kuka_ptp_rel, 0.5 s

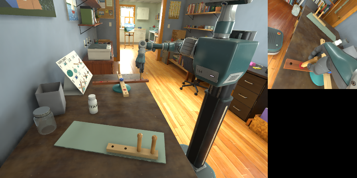R joints 106 127 -103 102 119 -86 -85, 206 -503 939, 3 1 -100, 50 86 3, 10, tips 15 35 124, 23 59 124, 6 61 125, -10 43 56, -22 42 51. Torso joints 685. Base. Camera 712 452 1318, -37 -81 -46, -91 40 3

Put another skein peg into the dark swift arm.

PTP_REL {A1 0.08, A2 0.02, A3 -0.90, A4 -0.24, A5 -0.17, A6 0.59, A7 -0.61}
GRIP(0.0)
